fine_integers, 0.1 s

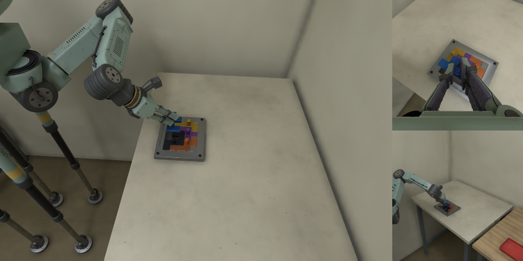R 660 -81 101, 60 27 -75, 42 -91 1, 13. Camera 705 -646 643, 5 68 -73, 100 -5 2
66029,-8052,10060,-27439,-6166,-10395,1275

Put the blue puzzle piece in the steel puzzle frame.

65081,-7546,8160,-27245,-6452,-10259,33
